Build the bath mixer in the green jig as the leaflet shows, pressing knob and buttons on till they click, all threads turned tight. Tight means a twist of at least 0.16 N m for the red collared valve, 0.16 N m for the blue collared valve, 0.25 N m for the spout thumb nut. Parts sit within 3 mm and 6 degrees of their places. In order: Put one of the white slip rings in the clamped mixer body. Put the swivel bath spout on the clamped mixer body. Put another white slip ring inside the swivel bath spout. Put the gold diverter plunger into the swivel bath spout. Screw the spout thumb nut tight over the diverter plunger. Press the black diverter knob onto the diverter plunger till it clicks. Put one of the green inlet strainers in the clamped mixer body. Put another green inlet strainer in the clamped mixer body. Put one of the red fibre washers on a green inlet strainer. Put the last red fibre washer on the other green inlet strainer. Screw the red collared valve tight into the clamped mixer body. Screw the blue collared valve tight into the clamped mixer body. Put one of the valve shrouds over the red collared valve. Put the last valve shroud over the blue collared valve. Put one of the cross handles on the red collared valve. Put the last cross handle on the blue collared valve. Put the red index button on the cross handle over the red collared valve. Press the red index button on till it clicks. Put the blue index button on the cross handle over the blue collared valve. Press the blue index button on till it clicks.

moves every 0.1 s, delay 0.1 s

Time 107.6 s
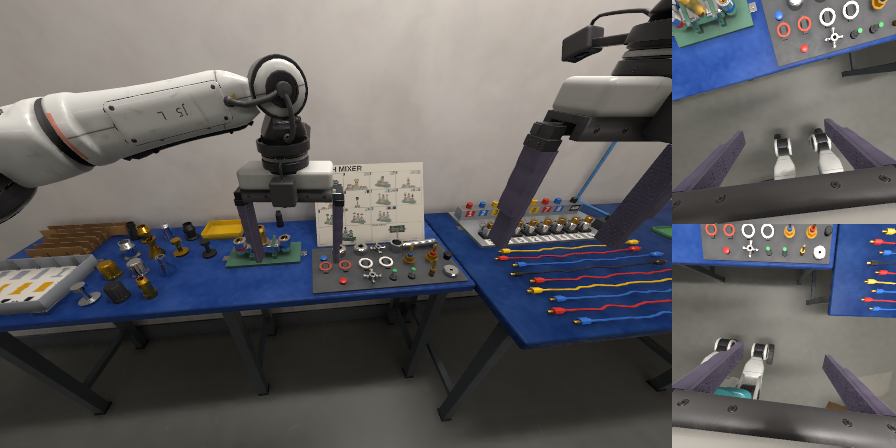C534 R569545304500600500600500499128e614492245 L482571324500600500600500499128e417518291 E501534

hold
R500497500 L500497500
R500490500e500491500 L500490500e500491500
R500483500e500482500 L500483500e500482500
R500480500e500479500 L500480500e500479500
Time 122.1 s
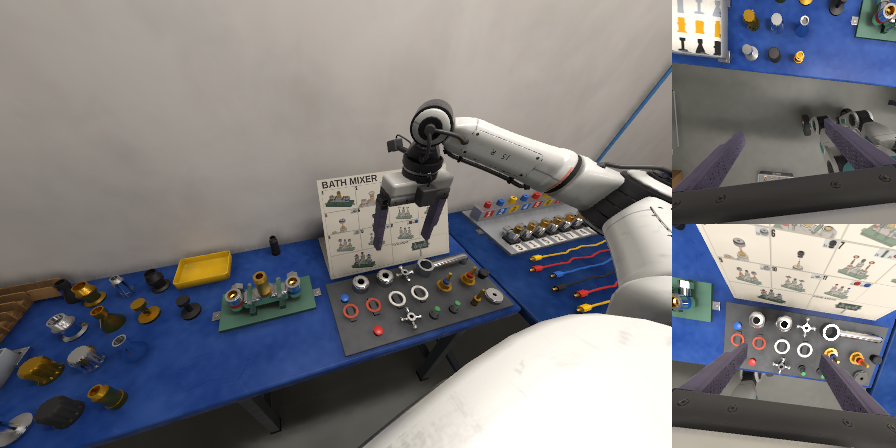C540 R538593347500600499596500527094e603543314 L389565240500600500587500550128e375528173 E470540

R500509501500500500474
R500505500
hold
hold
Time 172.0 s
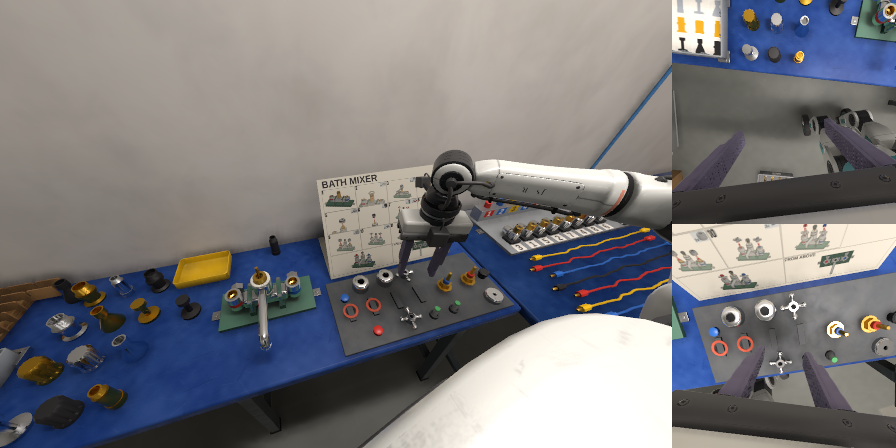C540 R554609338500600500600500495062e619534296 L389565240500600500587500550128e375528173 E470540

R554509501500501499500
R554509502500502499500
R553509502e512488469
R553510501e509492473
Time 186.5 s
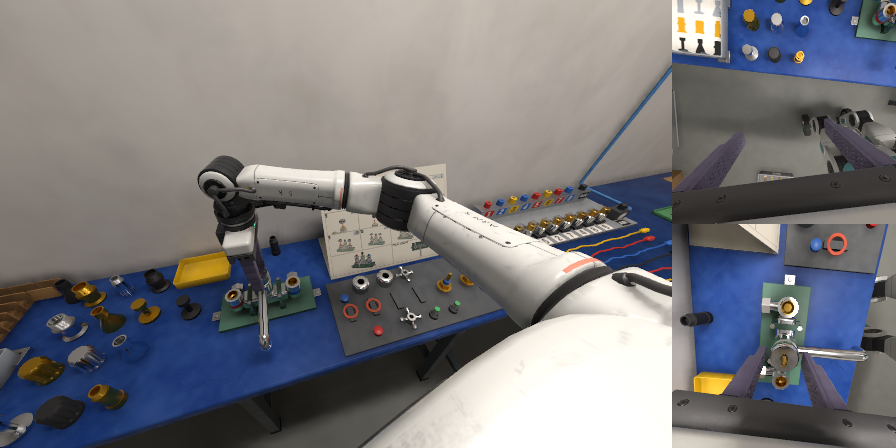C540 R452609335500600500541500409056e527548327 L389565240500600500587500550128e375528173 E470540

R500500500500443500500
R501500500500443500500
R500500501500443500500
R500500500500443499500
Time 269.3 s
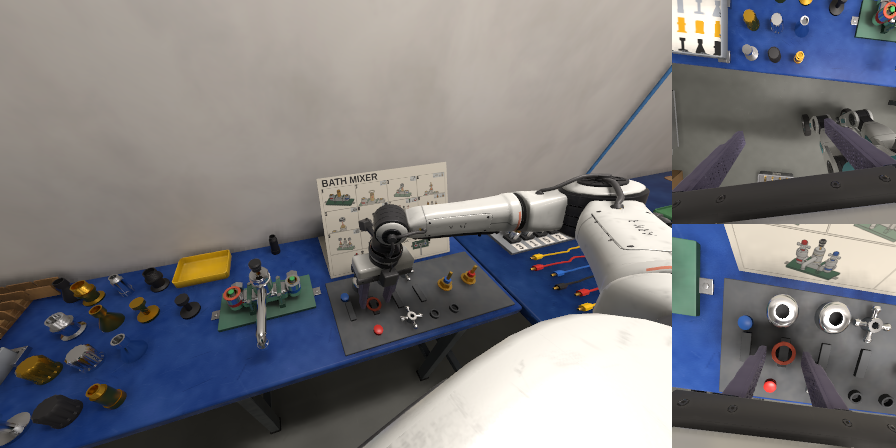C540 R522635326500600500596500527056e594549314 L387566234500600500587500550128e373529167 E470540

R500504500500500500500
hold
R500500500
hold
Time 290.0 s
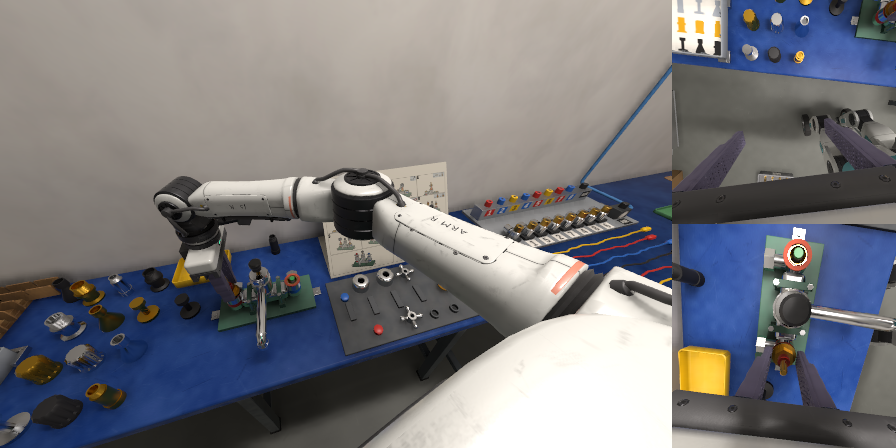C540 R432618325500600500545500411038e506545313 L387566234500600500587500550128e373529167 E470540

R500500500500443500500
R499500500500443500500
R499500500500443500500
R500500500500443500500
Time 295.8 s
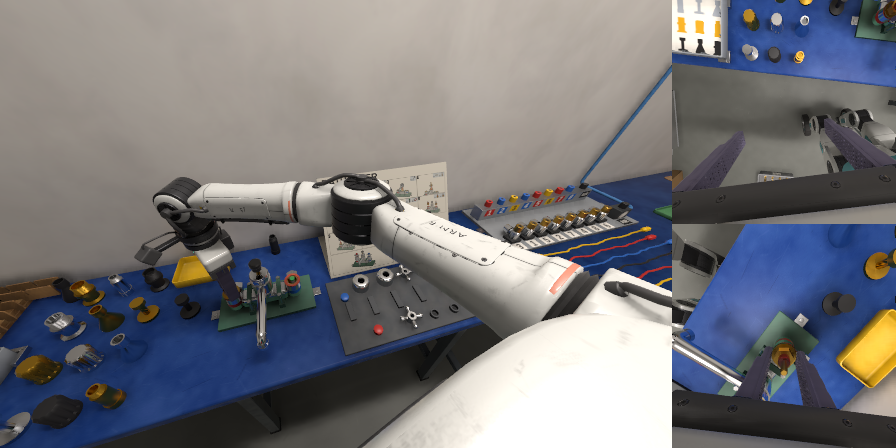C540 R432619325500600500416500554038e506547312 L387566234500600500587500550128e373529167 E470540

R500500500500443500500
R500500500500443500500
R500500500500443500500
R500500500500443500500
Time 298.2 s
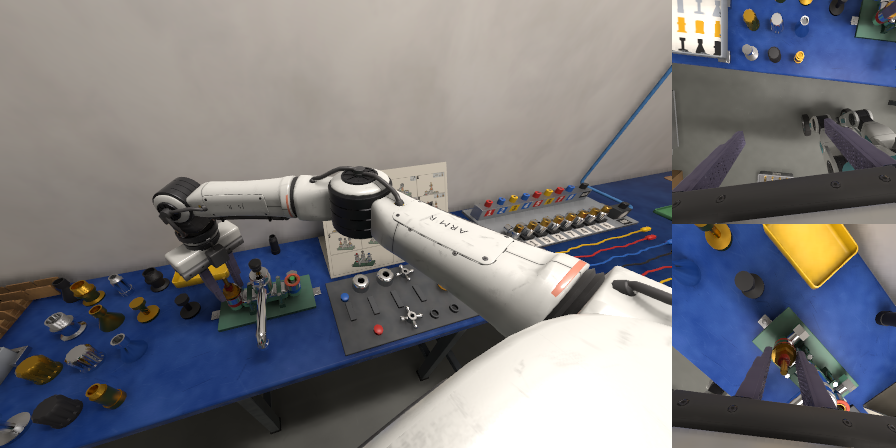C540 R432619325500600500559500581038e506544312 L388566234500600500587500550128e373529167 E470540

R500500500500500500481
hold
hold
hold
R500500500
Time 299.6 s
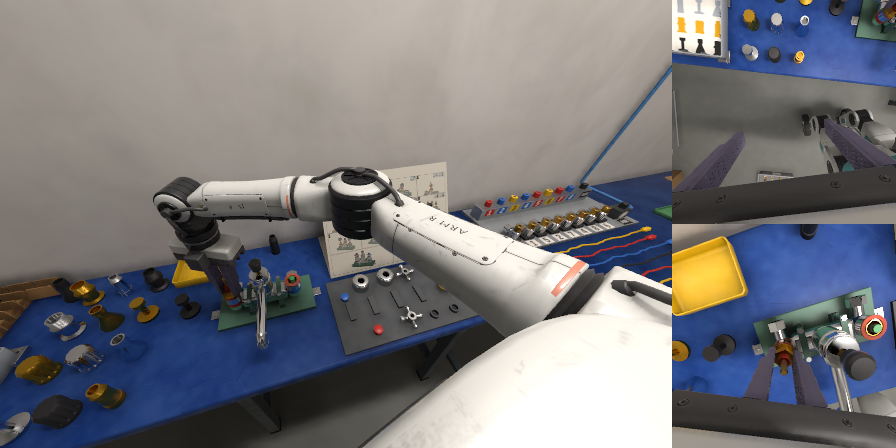C540 R432619325500600500592500462026e506545312 L387566234500600500587500550128e373529167 E470540

R500500500500558500500
R500500500501558500500
R500500500501557500500
R500500500500557500500
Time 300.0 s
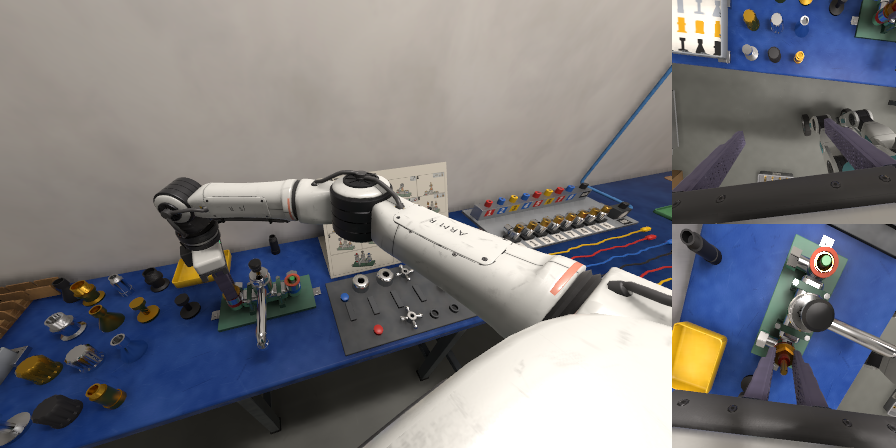C540 R432619325500600500530500404026e506546312 L387566234500600500587500550128e373529167 E470540

R500500500500557500500
R500500500500557500500
R500500500500558500500
R500500500500558500500
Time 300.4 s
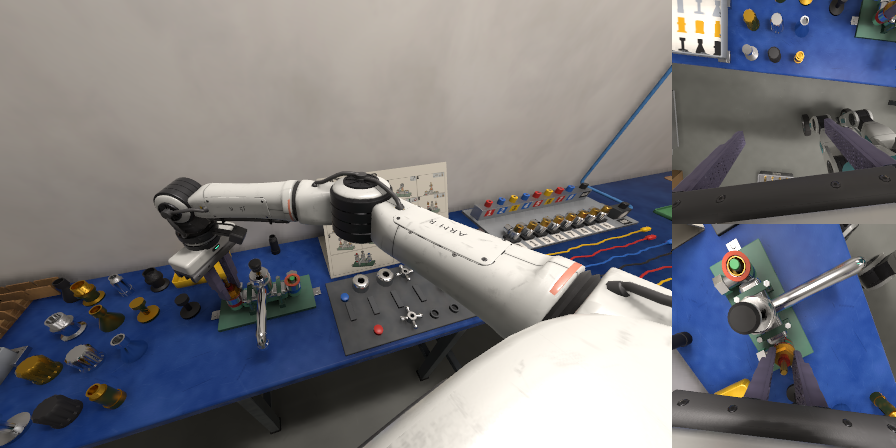C540 R432619325500600500446500416026e506546312 L387566234500600500587500550128e373529167 E470540

R500500500500557500500
R500500500500557500500
R500500500500557500500
R500500500500557500500
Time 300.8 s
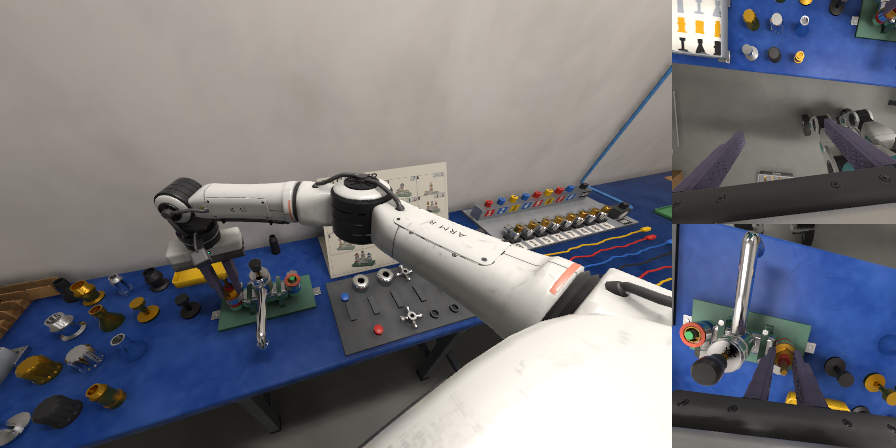C540 R432619325500600500401500487026e506547312 L387566234500600500587500550128e373529167 E470540

R500500500500558500500
R500500500500558500500
R500500500500557500500
R500500500500557500500
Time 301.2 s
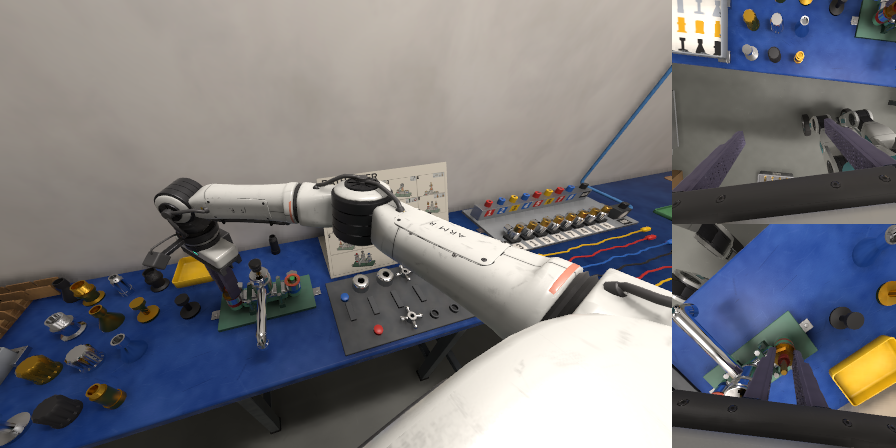C540 R432619325500600500427500568026e506547312 L387566234500600500587500550128e373529167 E470540

R500500500500544500500
R500500500500521500500
hold
hold
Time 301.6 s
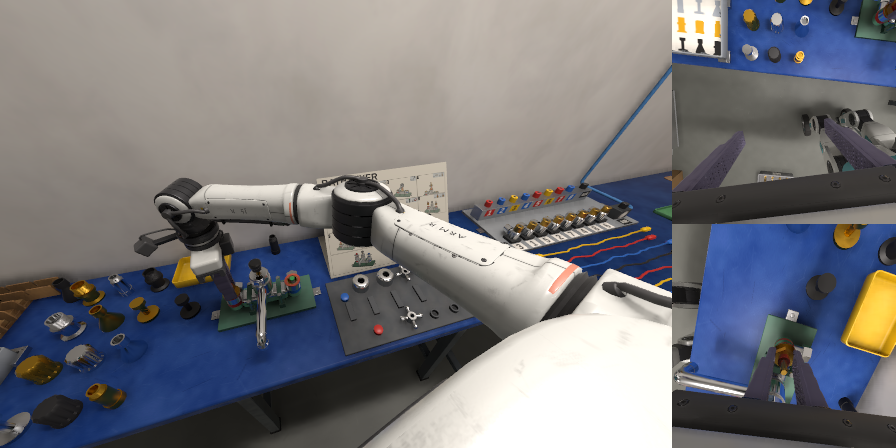C540 R432619325500600500460500591026e506548312 L387566234500600500587500550128e373529167 E470540

R500500500500500500512
hold
hold
hold
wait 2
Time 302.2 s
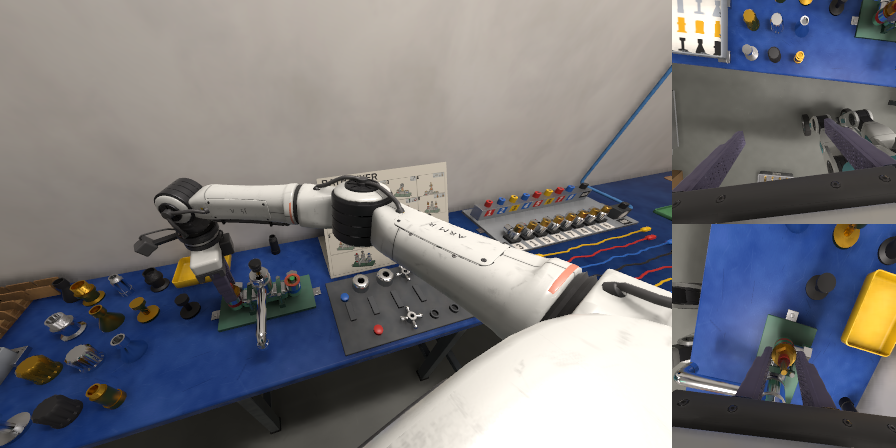C540 R432619325500600500460500591038e506548312 L387566234500600500587500550128e373529167 E470540

R500500500500496500500
R500500500500476500500
R500500500500454500500
R500500500500445500500
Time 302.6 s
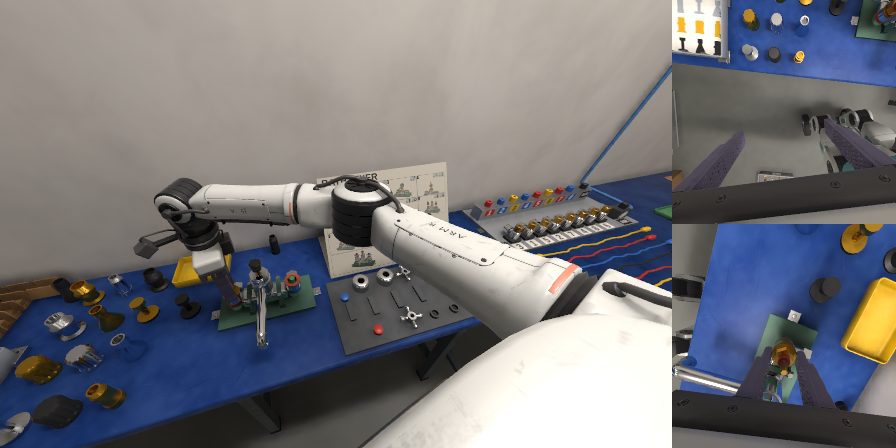C540 R432619325500600500438500578038e506547312 L387566234500600500587500550128e373529167 E470540

R500500500500443500500
R500500500500443500500
R500500500500443500500
R500500500500443500500
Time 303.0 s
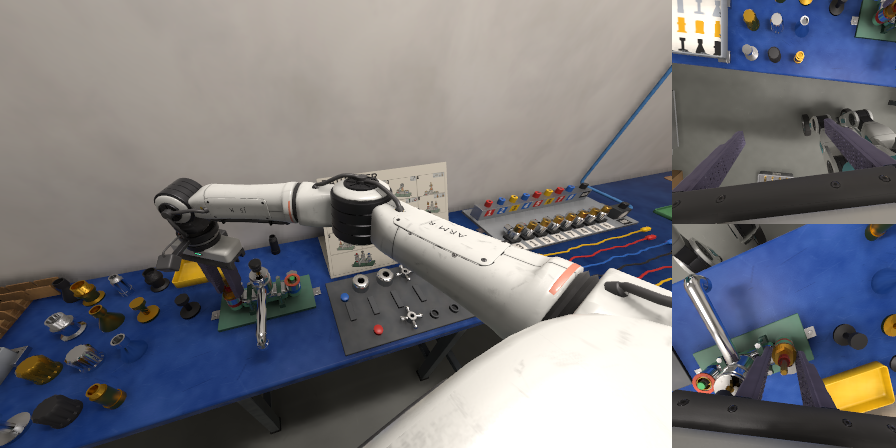C540 R432619325500600500400500503038e506547312 L387566234500600500587500550128e373529167 E470540

R500500500500443500500
R500500500500443501500
R500500500500443501500
R500500500500443500500
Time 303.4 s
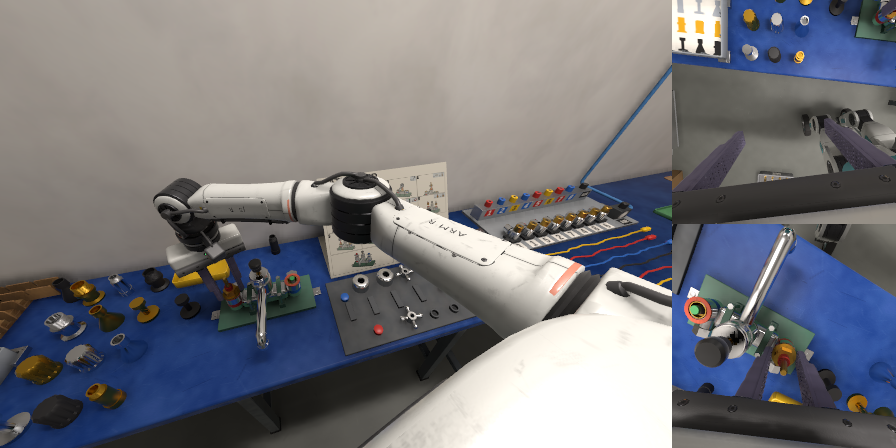C540 R432619325500600500433500426038e506546312 L387566234500600500587500550128e373529167 E470540

R500500500500443500500
R500500500500442500500
R501500501500442500500
R500500500500443500500
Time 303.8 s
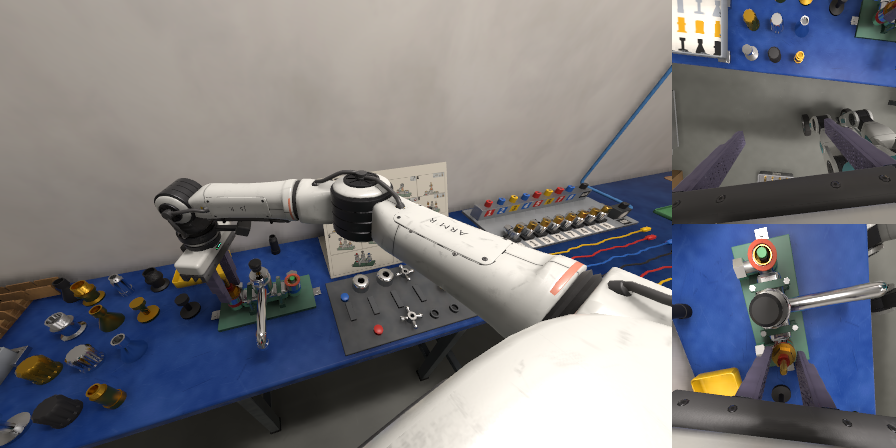C540 R432619325500600500515500401038e506545312 L388566234500600500587500550128e373529167 E470540

R500500500500443500500
R499499500500443500500
R500499501500443500500
R500500500500443500500
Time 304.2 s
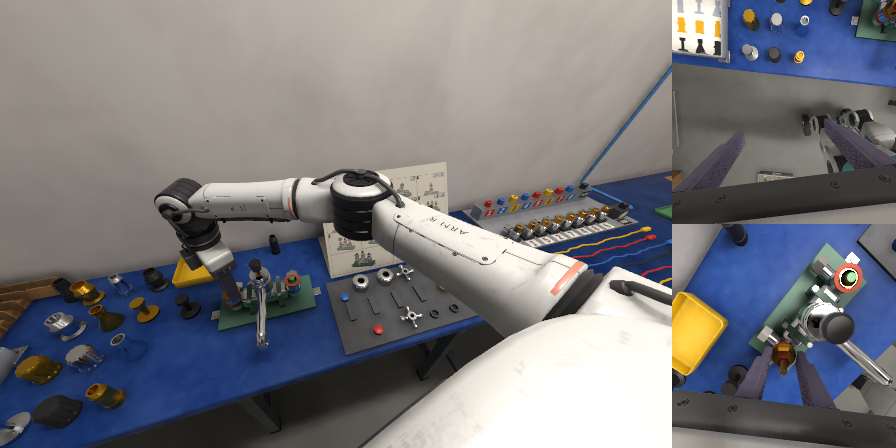C540 R432619325500600500585500447038e506545312 L387566234500600500587500550128e373529167 E470540

R500500500500443500500
R500500500500443500500
R500500500500443500500
R500500500500443500500
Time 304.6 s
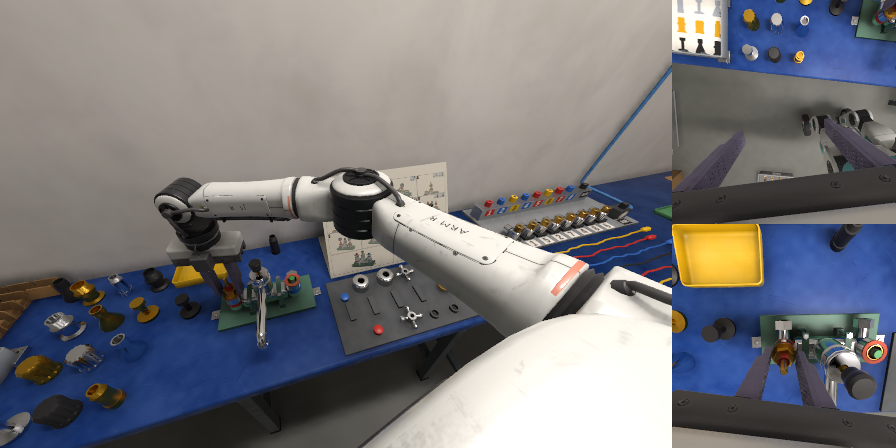C540 R432619325500600500595500531038e506544312 L387566234500600500587500550128e373529167 E470540

R500500500500447500500
R500500500500467500500
hold
hold
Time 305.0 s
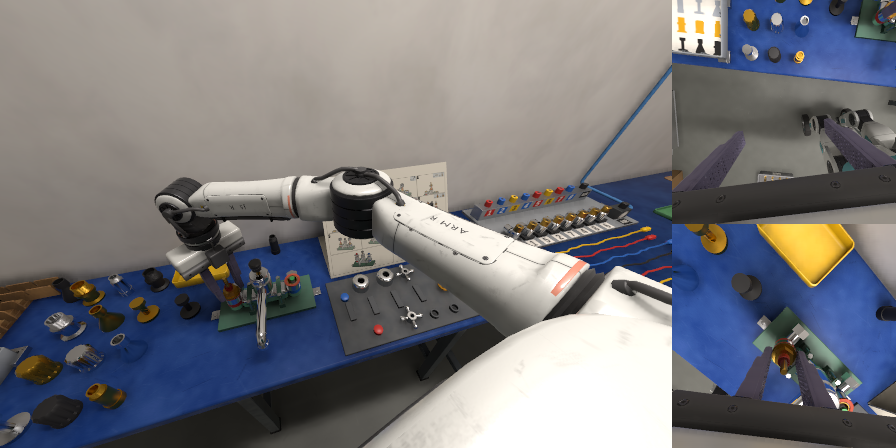C540 R432619325500600500559501581038e506544312 L387566234500600500587500550128e373529167 E470540

R500500500500500500500
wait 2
R500501500500500500481
hold
R500500500
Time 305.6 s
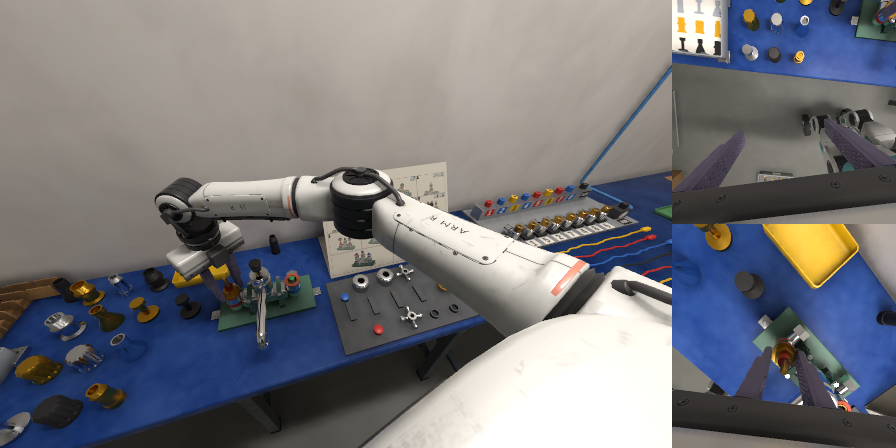C540 R432619325500600500559501581038e506544312 L387566234500600500587500550128e373529167 E470540

hold
hold
hold
R500500500500504500500
R500500500500525500504
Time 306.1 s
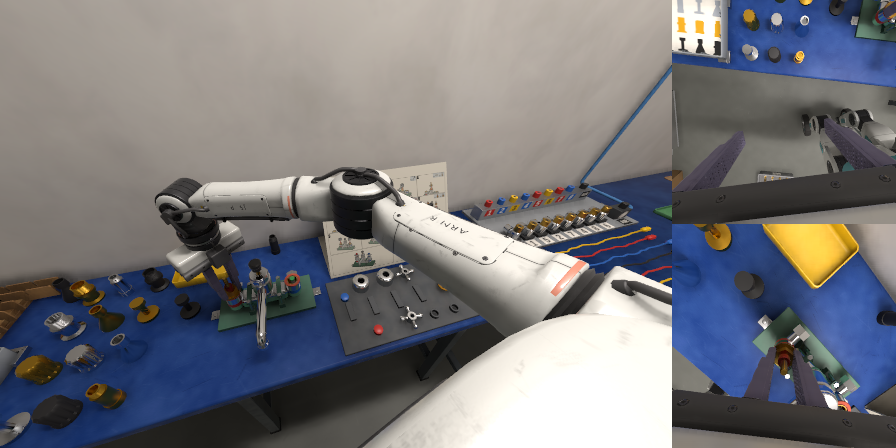C540 R432619325500600500560500580026e506544312 L387566234500600500587500550128e373529167 E470540

R500500500500546500500
R500500500500556500500
R500500500500558499500
R500500500500558500500
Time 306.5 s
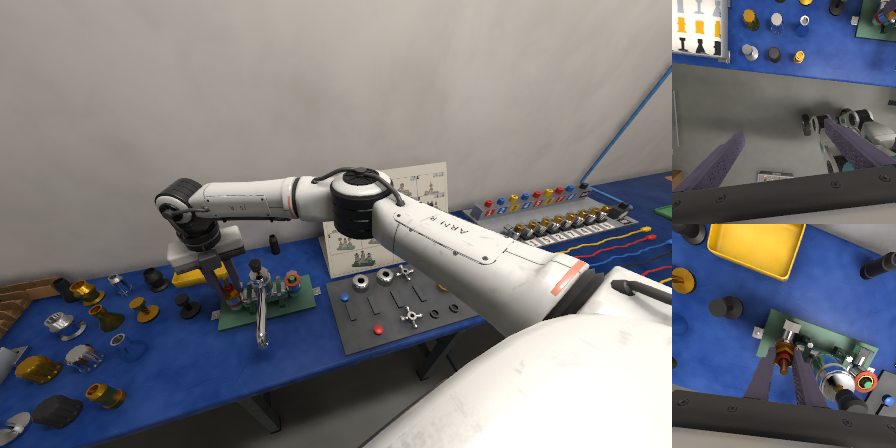C540 R432619325500600500597500524026e506544312 L387566234500600500587500550128e373529167 E470540

R500500500500557500500
R500500500500557500500
R500500500500558500500
R500500500500558500500
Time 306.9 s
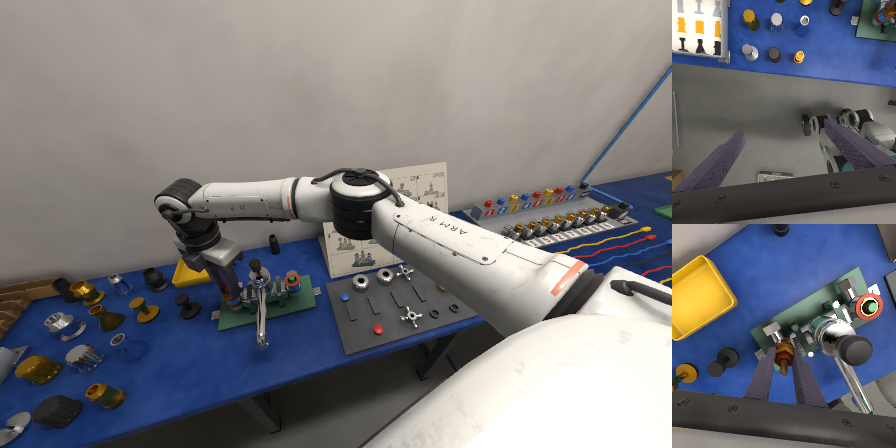C540 R432619325500600500581500441026e506545312 L387566234500600500587500550128e373529167 E470540

R500500500500558500500e502504500
R500500500500558500500
R500500500500558500500
R500500500500558500500
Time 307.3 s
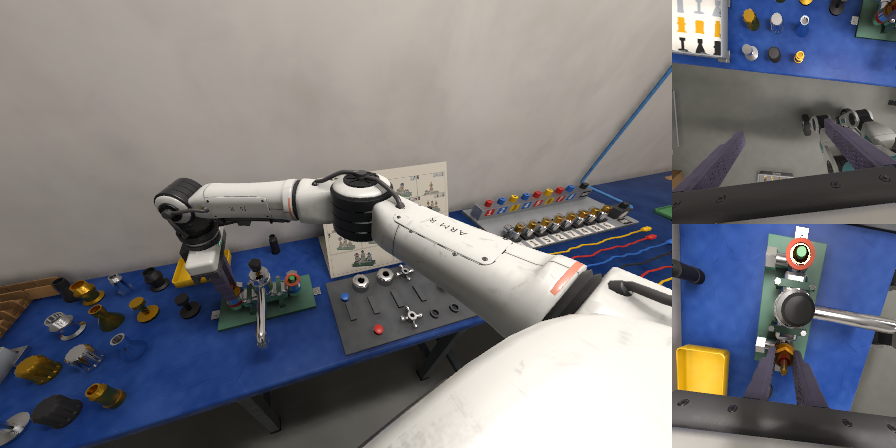C540 R432619325500600500506500400026e506546312 L387566234500600500587500550128e373529167 E470540

R500500500500558500500
R500500500500558500500
R500500500500558500500
R500500500500558500500
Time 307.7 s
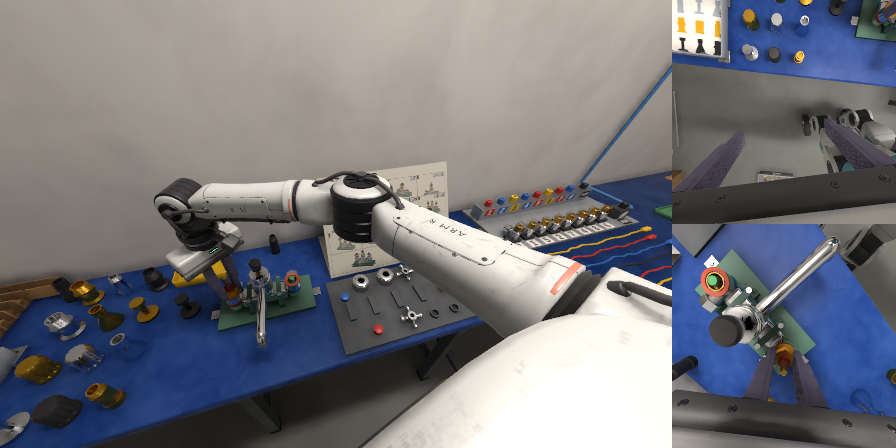C540 R432619325500600500426500432026e506546312 L387566234500600500587500550128e373529167 E470540

R500500500500558500500
R500500500500557500500
R500500500500556500500
R500500500500550500500
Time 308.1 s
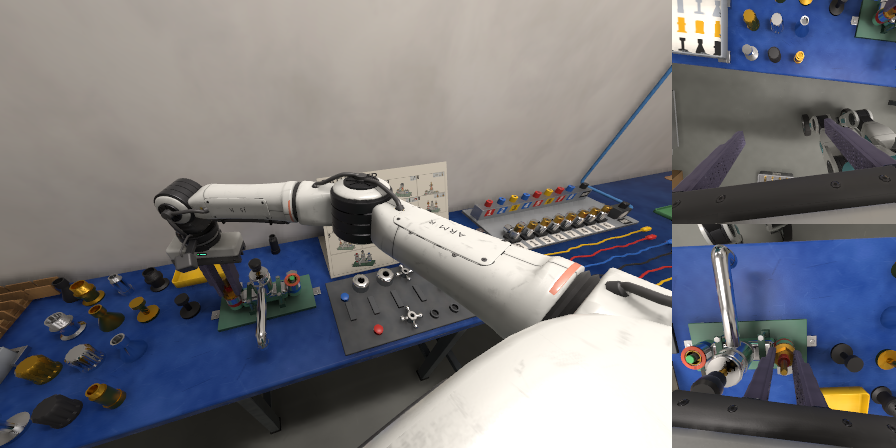C540 R432619325500600500401500513026e506547312 L387566234500600500587500550128e373529167 E470540

R500500500500542500500
R500500500500535500500
R500500500500530500500
R500500500500525500500
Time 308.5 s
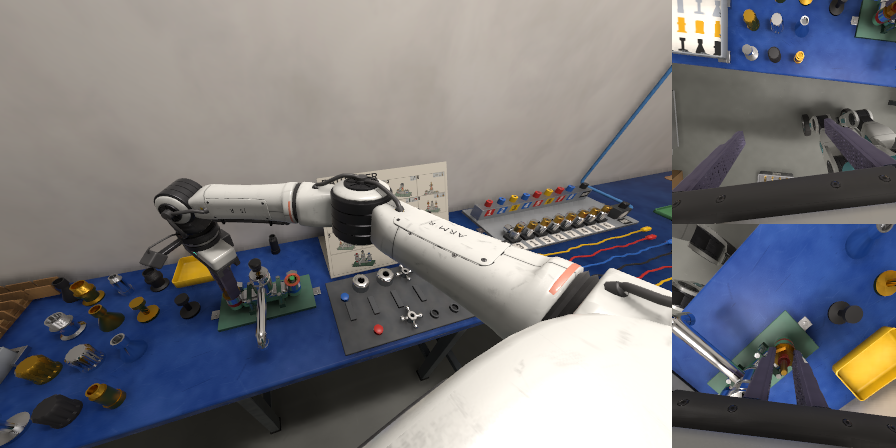C540 R432619325500600500426500567026e506547312 L387566234500600500587500550128e373529167 E470540

R500500500500519500500
R500500500500512500500
R500500500500506500490
hold
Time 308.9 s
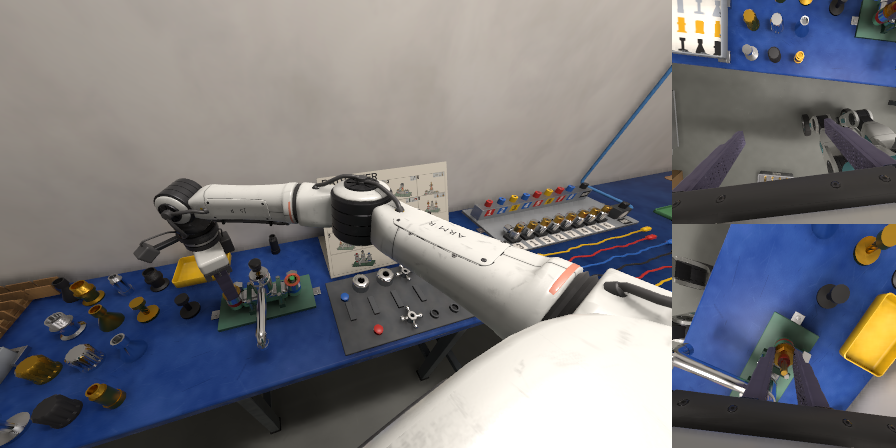C540 R432619325500600500442500582029e506547312 L387566234500600500587500550128e373529167 E470540

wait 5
R500500500500501500516
hold
hold
hold
hold
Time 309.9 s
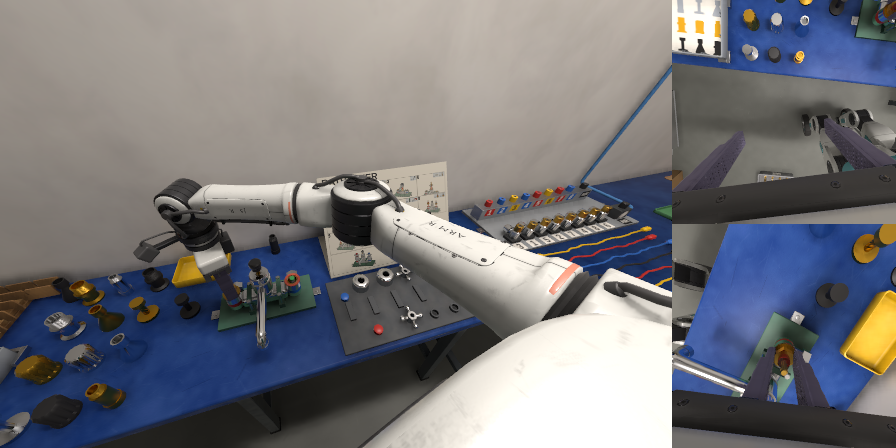C540 R432619325500600500443500582044e506547312 L387566234500600500587500550128e373529167 E470540

R500500500500501500500
hold
hold
R500490500
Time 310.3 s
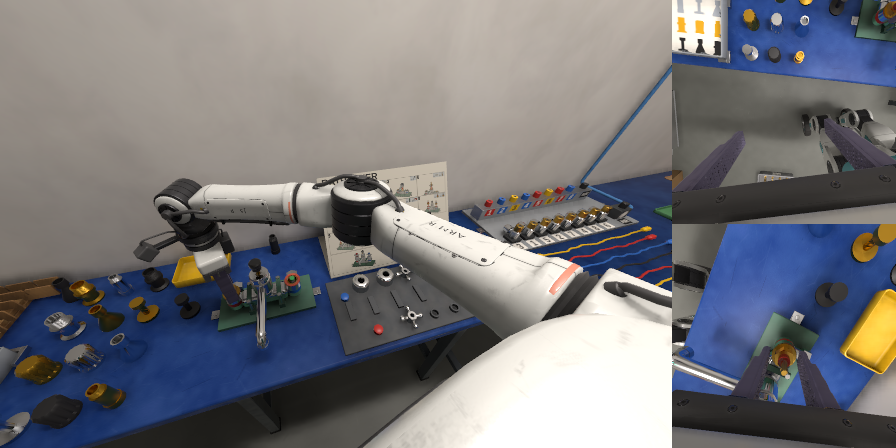C540 R432619325500600500444500583044e506547312 L387566234500600500587500550128e373529167 E470540

R500478500
R502468500
R504462500e503486504
R509461501e509485507
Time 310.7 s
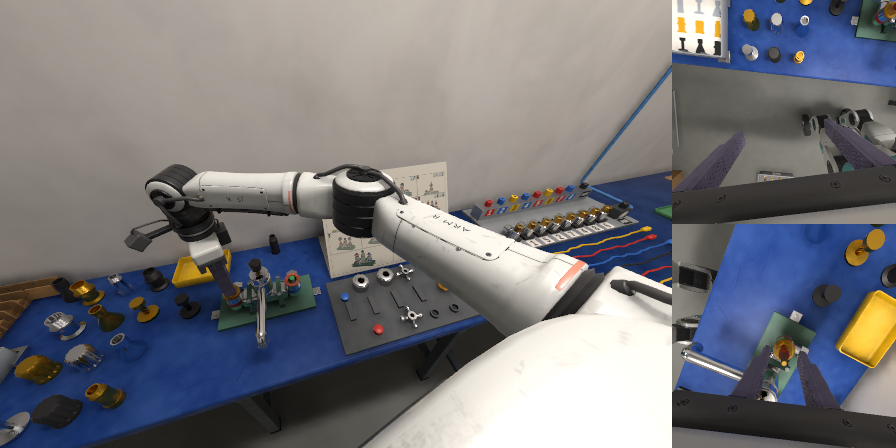C540 R433608325500600500444500583044e507542314 L387566234500600500587500550128e373529167 E470540

R514464501500498500500
R520470502500496500500
R525475503499494499500
R531483504499488499500
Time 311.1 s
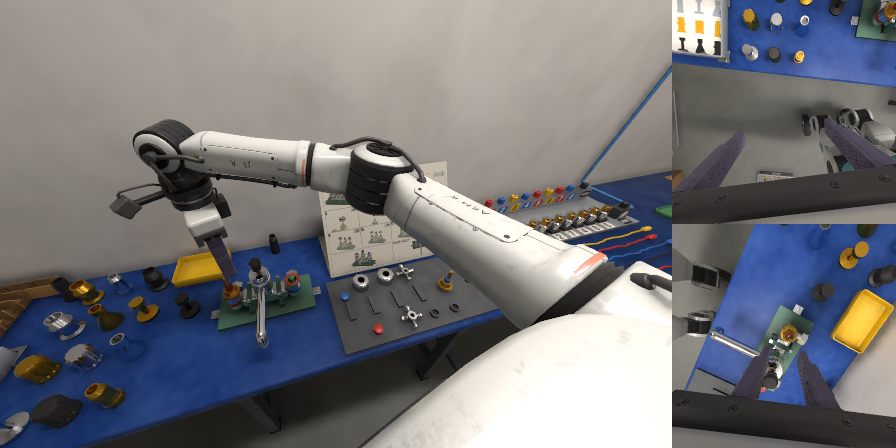C540 R440593326499600501440499580044e516535319 L388565234500600500587500550128e373529167 E470540

R536491504500482500500
R542498505500473500500
R547503506499465499500
R550507506499461499500
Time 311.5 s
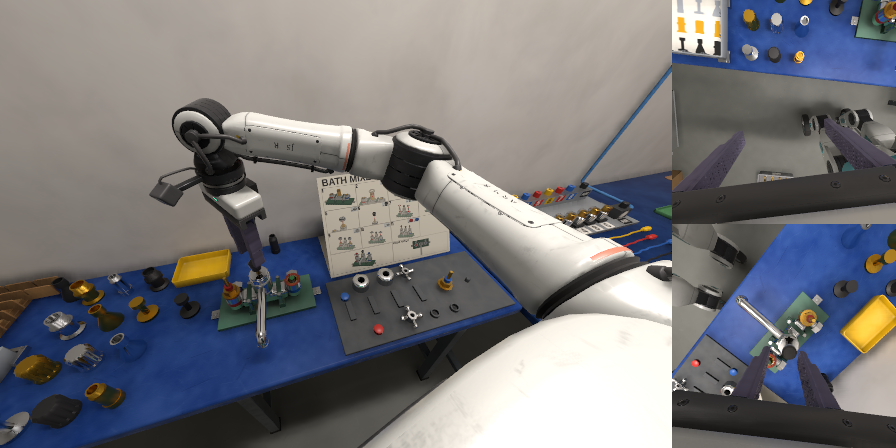C540 R457590328499600501417499556044e534536326 L388565234500600500587500550128e373529167 E470540

R552508505500459499500
R553508506500458499500
R553508506499458499500
R552508506499458499500
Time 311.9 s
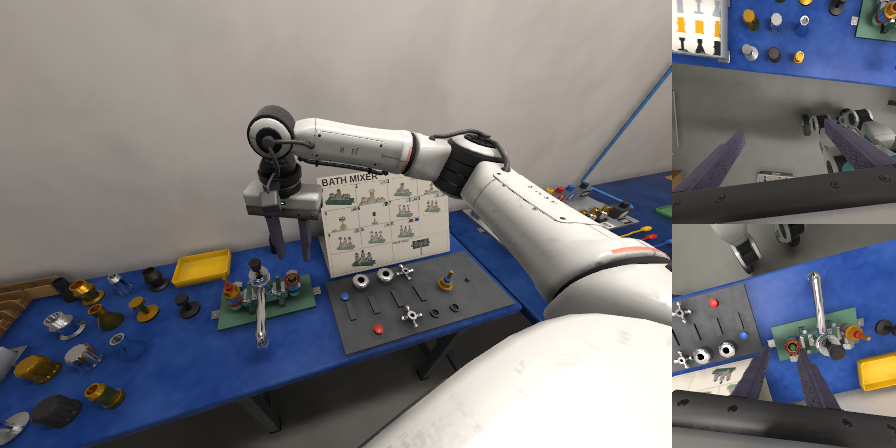C540 R480593330500600501400500496044e557539327 L388565234500600500587500550128e373529167 E470540

R552507506500458500500
R552508506500458500500
R553508506500458499500
R553508506500458499500
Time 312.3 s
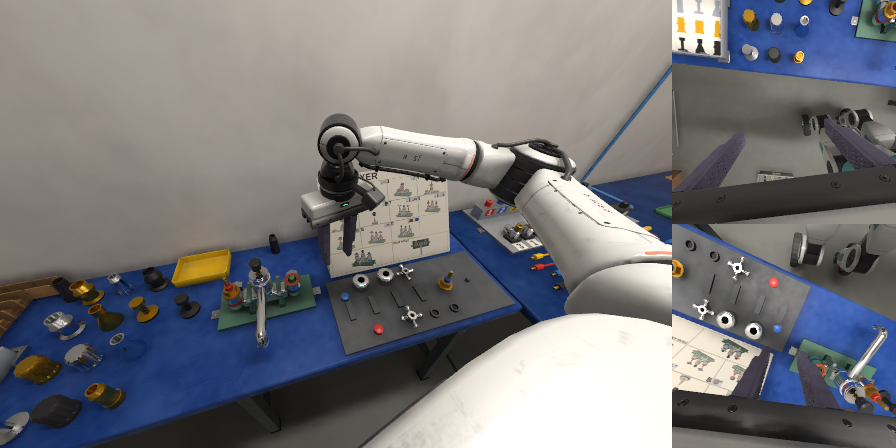C540 R503597333499600500422500437044e580541322 L388565234500600500587500550128e373529167 E470540

R552508506500457499500
R552508506500457499500
R553508507500458499500
R553508506500458499500
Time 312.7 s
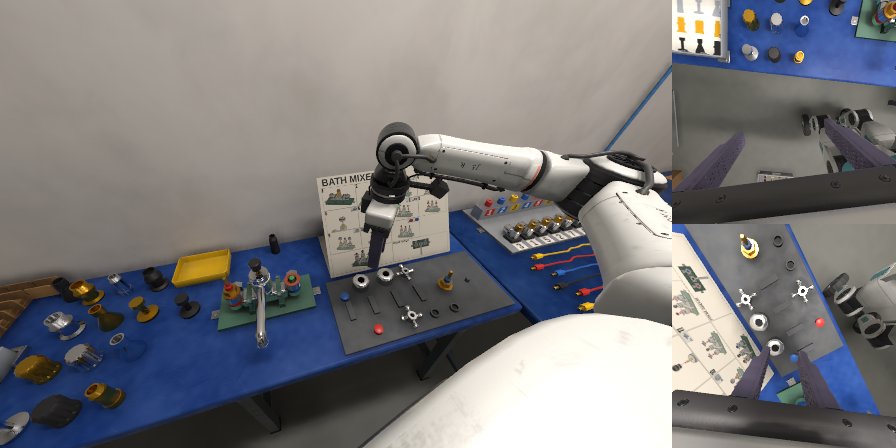C540 R527600335499600501476500403044e600540310 L387565234500600500587500550128e373529167 E470540

R552508506500457499500
R552508506499457499500
R552508506500459499500
R551509506500465500500
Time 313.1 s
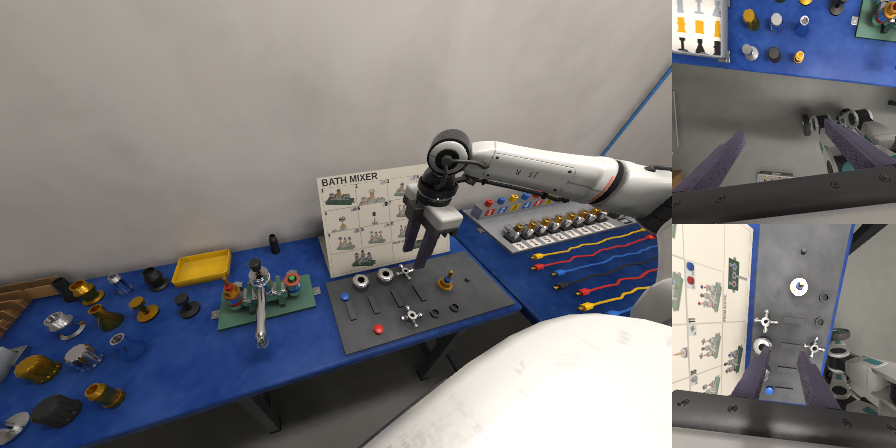C540 R550604338500600500539500408044e615537295 L387565234500600500587500550128e373529167 E470540

R548510506500472500500
R542512505500482499500
R534514504500490499500
R523517503
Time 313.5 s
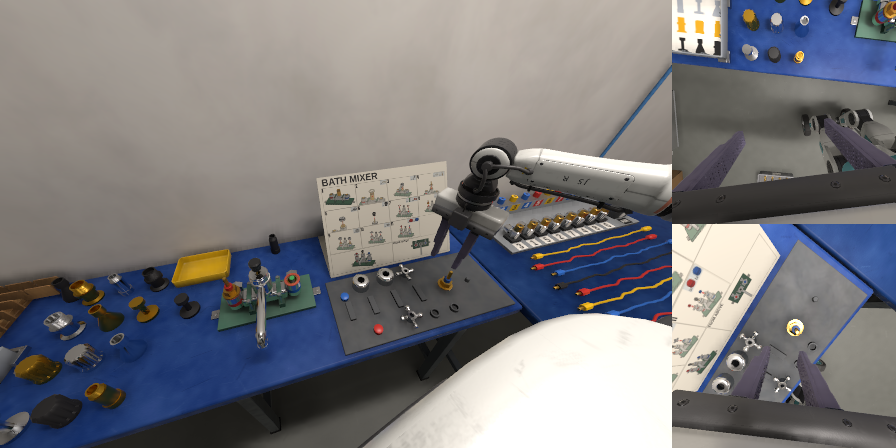C540 R570609340500600500569500428044e621534284 L387565234500600500587500550128e373529167 E470540

R514518501
R507515501
R502511500
R500506500
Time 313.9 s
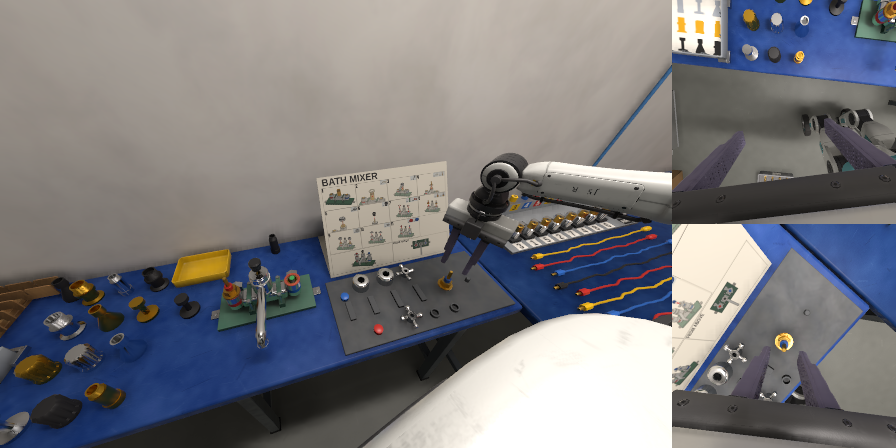C540 R576616341500600500570500429044e621533283 L387565234500600500587500550128e373529167 E470540

hold
hold
hold
R499508500
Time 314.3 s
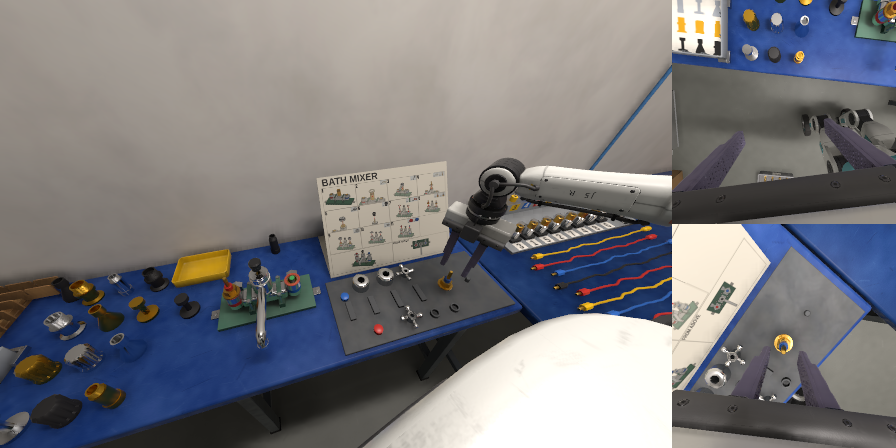C540 R576617341500600500570500429044e621534283 L387565234500600500587500550128e373529167 E470540

R499517500
R500523500
R500524501
R500524500
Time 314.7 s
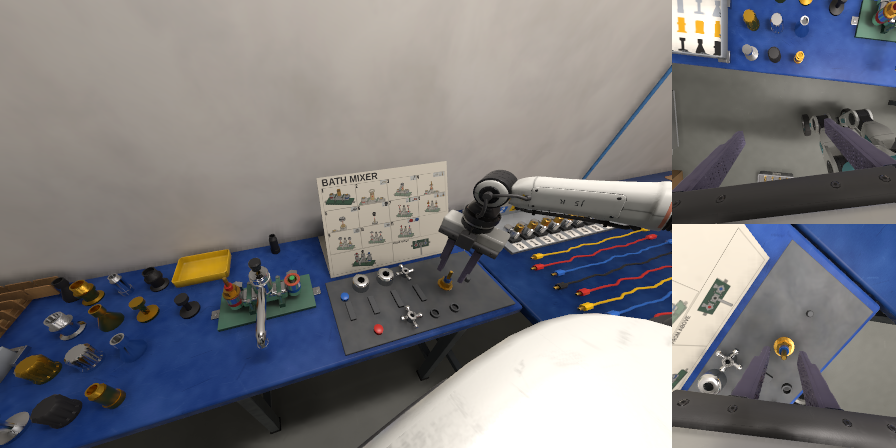C540 R575626341500600500570500429044e620535286 L388565234500600500587500550128e373529167 E470540

R500522500
R500516500
R500510500
R500505500
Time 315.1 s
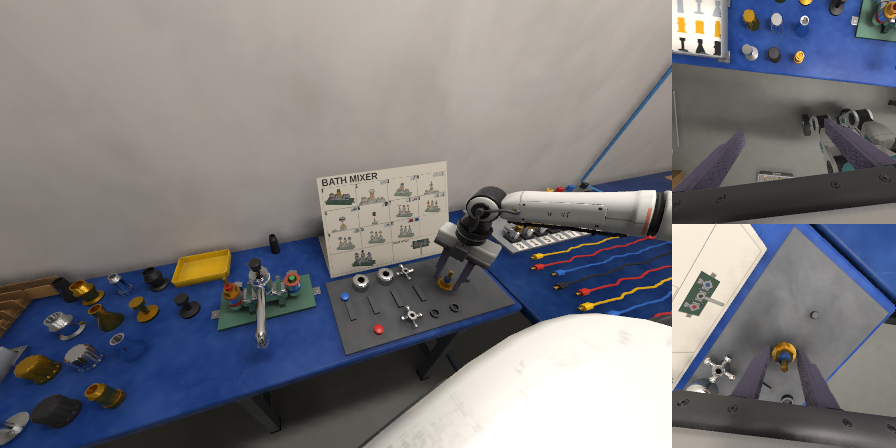C540 R575633341500600500570500429044e619536288 L387565234500600500587500550128e373529167 E470540

hold
R500500500
hold
R500500500500499500475
hold
R500500500500500500500
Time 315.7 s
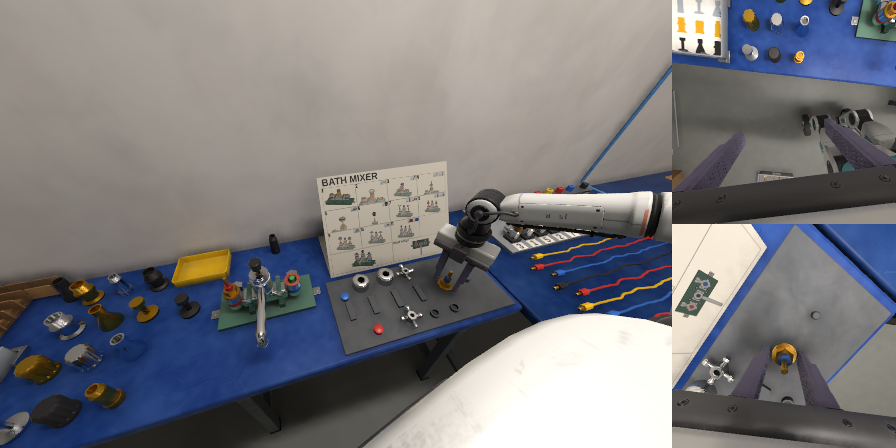C540 R575634341500600500571500429044e619536288 L387565234500600500587500550128e373529167 E470540

hold
hold
hold
hold
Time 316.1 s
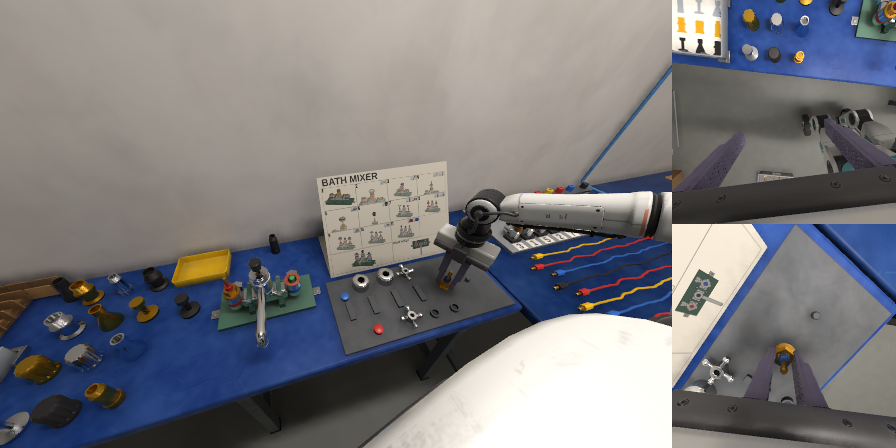C540 R575634341500600500571500429026e619536288 L387565234500600500587500550128e373529167 E470540

hold
R500490500500500500504
R498479500
R489473500
R479473498
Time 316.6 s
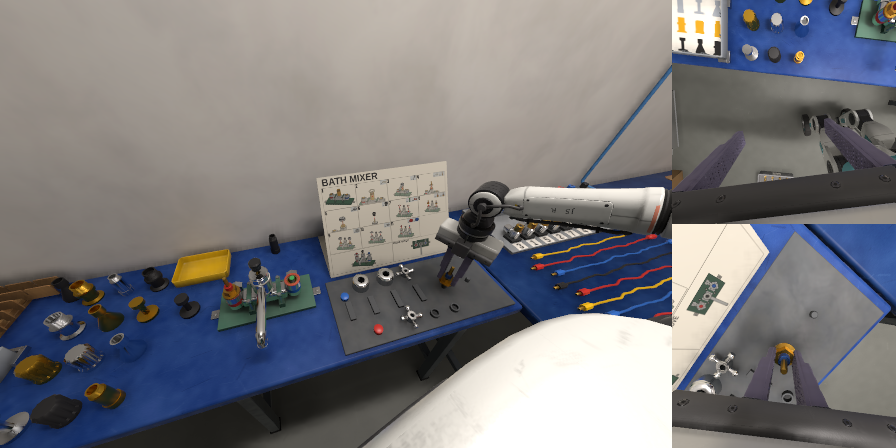C540 R573626341500600500571500429026e620535286 L387565234500600500587500550128e373529167 E470540

R466476498
R456480498
R450485498e483509528
R448489497e478507532
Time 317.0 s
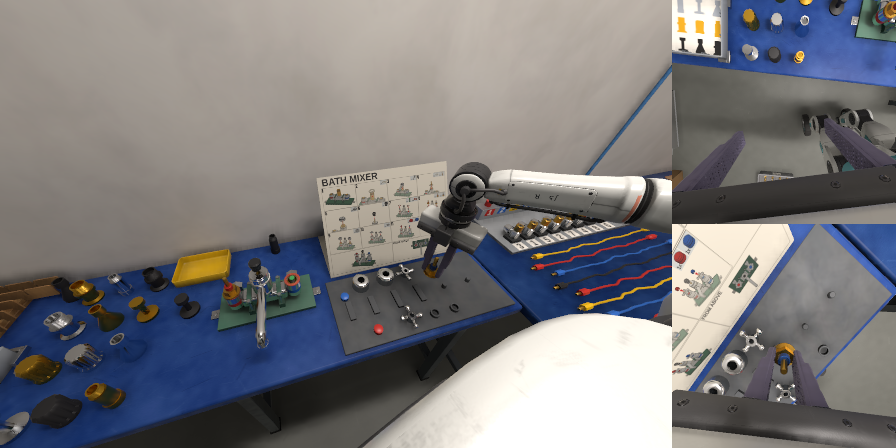C540 R555617340500600500571500429026e614538295 L387565234500600500587500550128e373529167 E470540

R447491496
R447491497
R446491497
R446491497
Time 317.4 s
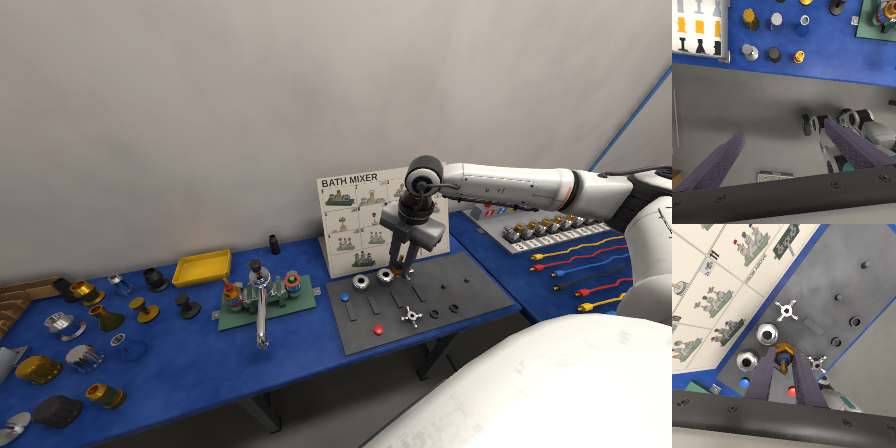C540 R532614338501600500571500429026e601542310 L388566234500600500587500550128e373529167 E470540

R447491496
R447491497e458501525
R447491497
R446492497
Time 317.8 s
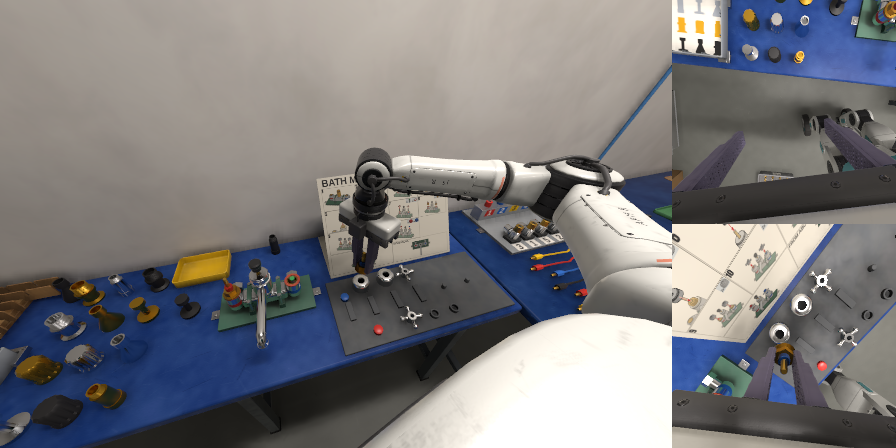C540 R508610337501600500571499429026e581544321 L387566234500600500587500550128e373529167 E470540

R446492497
R447492497
R450493497
R453495497
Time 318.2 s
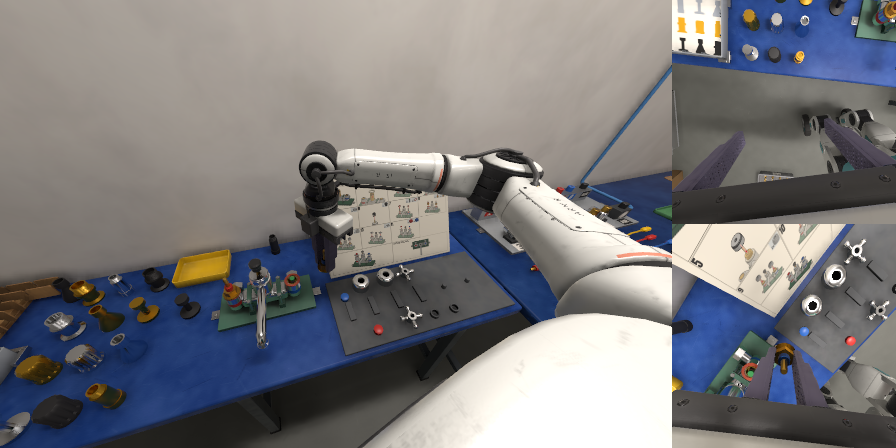C540 R485607336501600500571499429026e559544327 L387566234500600500587500550128e373529167 E470540

R459499497
R466504498
R477509499
R486513499
